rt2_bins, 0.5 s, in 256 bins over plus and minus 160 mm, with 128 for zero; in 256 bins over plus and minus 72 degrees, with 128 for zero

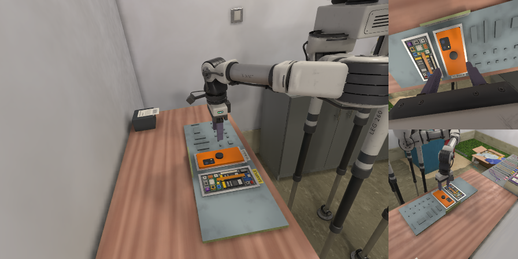R 632 38 144, 0 0 -100, 1 -100 0, 60. Base. Camera 750 642 544, -5 -85 -53, -99 12 -11

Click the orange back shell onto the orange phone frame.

0 128 128 129 128 128 128 116 128 128 128
